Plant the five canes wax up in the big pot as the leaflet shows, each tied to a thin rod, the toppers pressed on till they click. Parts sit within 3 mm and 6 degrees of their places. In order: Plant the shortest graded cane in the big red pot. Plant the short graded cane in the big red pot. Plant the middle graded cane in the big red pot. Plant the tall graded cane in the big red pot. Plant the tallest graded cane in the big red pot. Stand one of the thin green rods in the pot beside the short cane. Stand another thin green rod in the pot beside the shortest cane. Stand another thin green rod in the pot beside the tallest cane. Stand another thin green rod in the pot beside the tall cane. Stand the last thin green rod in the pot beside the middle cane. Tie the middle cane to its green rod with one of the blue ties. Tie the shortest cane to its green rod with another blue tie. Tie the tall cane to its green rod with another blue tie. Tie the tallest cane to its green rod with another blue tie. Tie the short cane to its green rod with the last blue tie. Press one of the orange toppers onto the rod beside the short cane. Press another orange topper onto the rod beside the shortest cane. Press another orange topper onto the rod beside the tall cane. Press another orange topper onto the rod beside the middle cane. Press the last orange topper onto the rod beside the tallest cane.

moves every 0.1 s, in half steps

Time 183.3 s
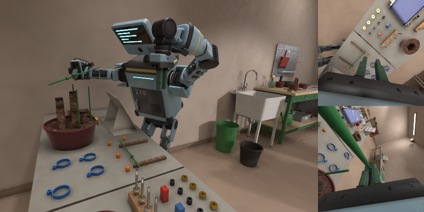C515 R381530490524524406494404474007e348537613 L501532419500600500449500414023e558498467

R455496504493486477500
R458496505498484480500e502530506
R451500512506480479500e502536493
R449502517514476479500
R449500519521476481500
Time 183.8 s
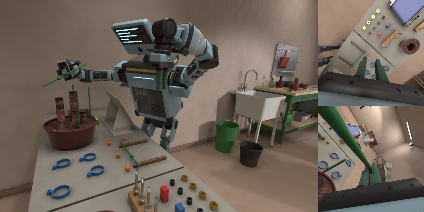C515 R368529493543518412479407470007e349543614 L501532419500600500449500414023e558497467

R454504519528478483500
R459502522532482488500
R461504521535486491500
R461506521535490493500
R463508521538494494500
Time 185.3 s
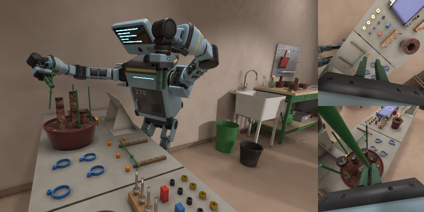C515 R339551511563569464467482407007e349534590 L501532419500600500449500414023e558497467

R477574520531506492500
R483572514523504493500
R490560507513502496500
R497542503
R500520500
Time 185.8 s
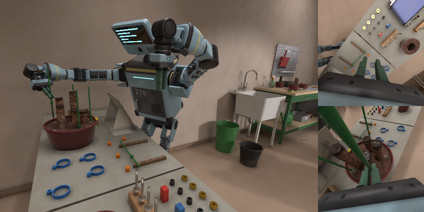C515 R335567514566570475464500407007e350539585 L501532419500600500449500414023e558497467

hold
R500498500
hold
R500502500
R506508500501500502500
R511516501503502503500
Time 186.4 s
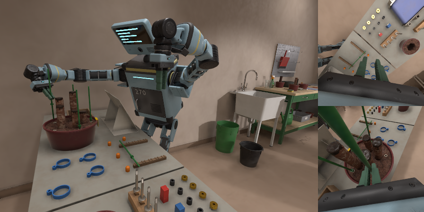C515 R336569514566571475464500407007e350539586 L501532419500600500449500414023e558497467

R506526500
R501534502
R500534500e499508504
R500530500
R500516500
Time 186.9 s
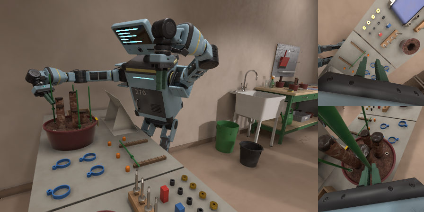C515 R337576514565572475463501407007e350542588 L501532419500600500449500414023e558498467

hold
hold
R498504501501500502500
R498518501
R498536501
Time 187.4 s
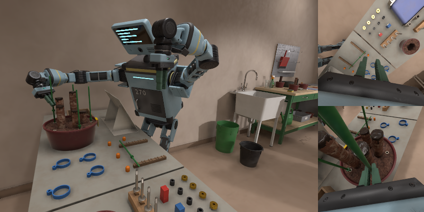C515 R337580514565572475463501407007e350543588 L501532419500600500449500414023e558498467

R498554501
R498560501
R498552501
R498538501
R500528500
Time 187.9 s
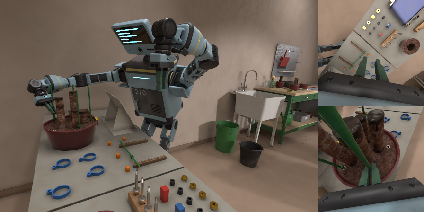C515 R337593514565572475463501407007e351549587 L501532419500600500449500414023e558498467

R498522501
R498512501
hold
hold
R500504500501500502517
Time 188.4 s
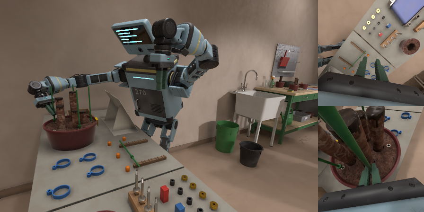C515 R337594514565572475463501407009e351550586 L501532419500600500449500414023e558498467

hold
hold
hold
R491492505 L499504503501496502500
R474482511 L492512509501490504500
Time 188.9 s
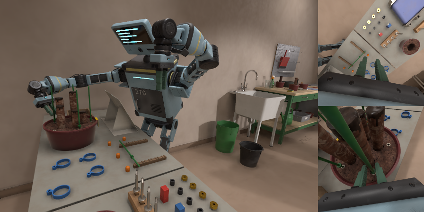C515 R335594515565572475463501407024e351550587 L501532419499600500451500413023e558498467

R461468504502496506500 L486524515504480505500
R459456490505490515500 L482536523504472507500
R469450474507486523500 L480542523503466510504
R482450464509484529500 L479544526504464511500
R490454457509482533500 L477544526504464511497
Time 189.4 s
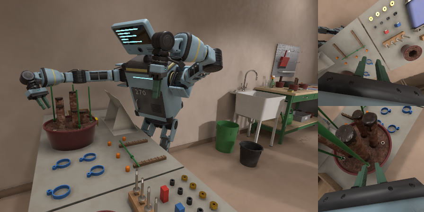C515 R327582510553584486473500404024e354540572 L495543426491600502477500403025e563501467

R493456452509482533500 L477544526502464512500
R491456452507482534500 L477542526502464512500
R491456452505482534500 L476542524502464512500e520508504
R492454456505482534500 L476542524499464511500
R495454459505482534500 L476542524499464511500
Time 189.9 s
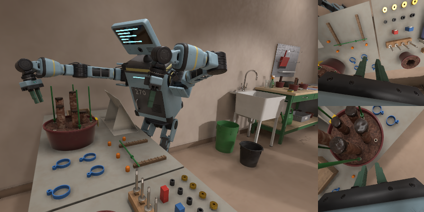C515 R325571499529595496488500401024e364528555 L490553432482598499507500400024e569505467

R496454468503482535500 L478544524499464511500
R498454475500482534500e487470523 L478542524497464511500
R502454487500482532500e478468543 L479542526497464511505
R508454493498482532500 L479542526497464511500
R511456501498482532500 L478542524495464510497
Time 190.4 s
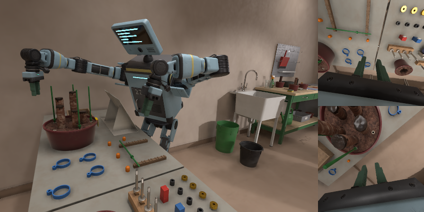C515 R326557493495600500506500400024e362520560 L484566439474596488543500410029e572508467

R513452508496482533500 L478540522495464510500
R518452517496484533500 L478542522495464510500e491496497
R522452522493482532500 L480544523494464508500
R524452528493482530500 L480542523492464509500
R525452532493482530500 L482544523494464508500e479516486
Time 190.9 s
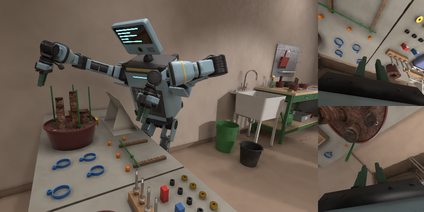C515 R330546498469595493520499402024e355514576 L479576445473593475568500426027e569508466

R527448531491482530500 L481540521492464507504e473524481
R529450531491482530500 L481542521492462507500e462518481
R527452531491482530500 L480542523492462507497e452508482
R524456528490484526500 L482542523491464505500
R520464523492488521500 L482544523490464503500
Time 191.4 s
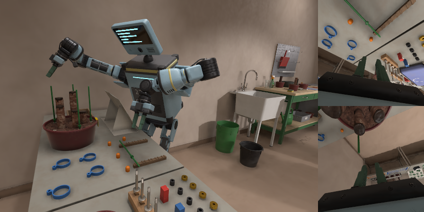C515 R338533506446581478536499407024e352511591 L474588451478589459588500453028e557512461

R513472515494492514500 L483542520490464503500
R509484508496494508500 L484542522490464503500
L485542524489462504500
L485542524488462502504e415528492
L485544524490464501500e410528500
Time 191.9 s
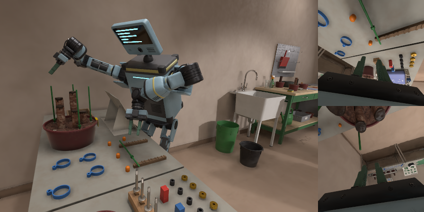C515 R340528509441576473540499409024e352510594 L469600457494583445599499489032e537519458

L484542522489464499497
L487542523489464499500
L487544525489464499500
L485542526489464499500
L485542526489464497500
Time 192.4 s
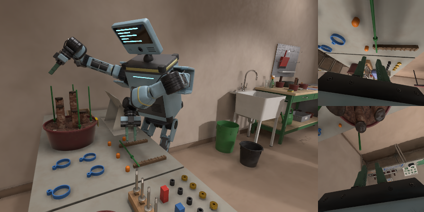C515 R340529509441576473540499409024e352510594 L465611464515577438598499522029e516530460

L487542525490464495500
L487542523491466497504e437548525
L488544523491468497500e443546527
L493544517492476496500
L497538509497488499497
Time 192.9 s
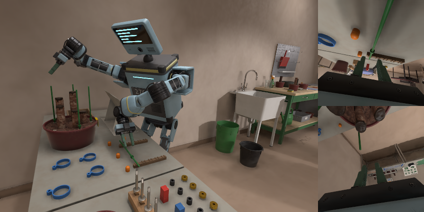C515 R340528509441576473540499409024e352510594 L463623470534571439588499548032e500543467

L499530504500496500500
hold
L500504500
hold
L500500500
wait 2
L500512500
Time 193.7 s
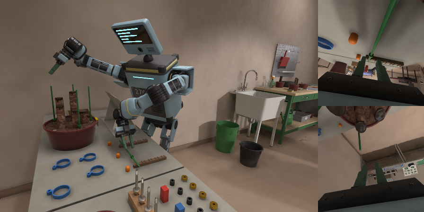C515 R340529509441576473540499409024e352510594 L463626470535571439587499548030e499546468

L502526499
L502538499
L502542499
L502536499500498500500
L500526500
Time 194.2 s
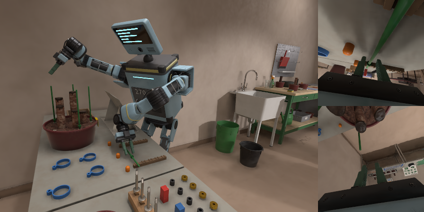C515 R340529509441576473540499409024e352510594 L463635470535571439587499549030e498552469

hold
hold
L500500500
L500500500500500500470
hold
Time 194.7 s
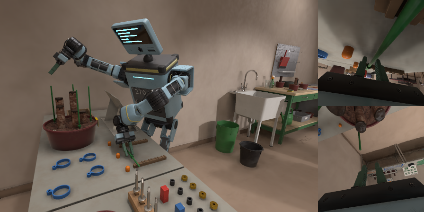C515 R340529509441576473540499409024e352510594 L463636470535571439587499549017e498553470

hold
hold
hold
hold
L500492500
L500476500
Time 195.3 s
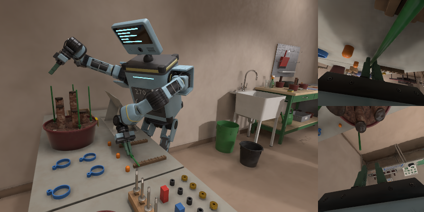C515 R340529509441576473540499409024e352510594 L463635470535571439587499549006e498553470

L500460500
L500446500
L500446500
L500460500e500468494
L505470496503500501500
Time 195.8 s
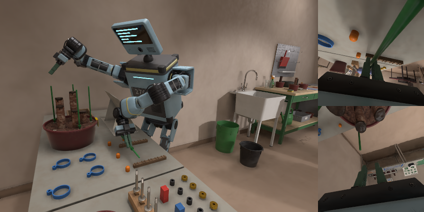C515 R340529509441576473540499409024e352510594 L463623470535571439587499549006e500545467

L514472491508498506500
L526464483516494510500
L539454477526492515500
L545444471529492518500
L547440470530492520500
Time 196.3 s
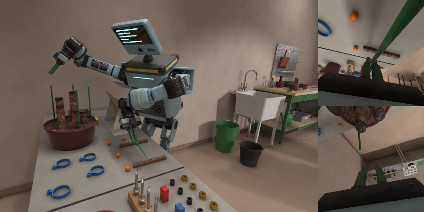C515 R340528508441576473540499409024e352510594 L471612465529584454585499553006e518535459

L547438470530490520500
L545436471530490520500
L545438471530492522500
L545438471528492522500
L545436471528490522500e604480517
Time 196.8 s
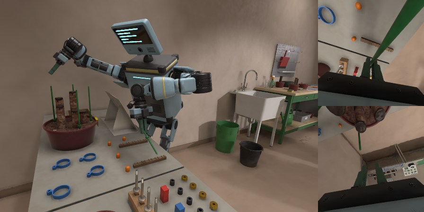C515 R340529509441576473540499409024e352510594 L484594456512598484580500560006e550528457

L545434469528490522500e595484522
L545434469528492522500e586492525
L545434469528492522500e576496526
L545432469526490523500e570498528
L545434469527490525500e559498527
